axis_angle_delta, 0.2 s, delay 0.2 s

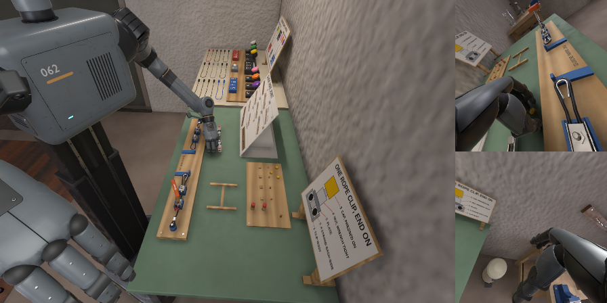R 477 -283 532, 0 0 -100, 100 0 0, 96, tips 17 -13 122, 29 106 123, 6 107 125, -18 107 121. L 192 423 16, 0 0 -100, -73 69 0, 30, tips 17 -22 123, 26 -71 124, 6 -67 125, -13 -40 66. Base. Camera 671 -299 794, -34 65 -68, 88 47 2

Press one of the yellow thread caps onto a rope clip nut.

right position: 0.0 0.0 0.0
left position: 0.1 0.0 1.1; gripper: 1.1; thumb: 0.0 -1.4 -0.3; index: 0.0 0.6 -0.1; middle: 0.0 0.5 -0.2; ring: 0.0 0.0 -0.5
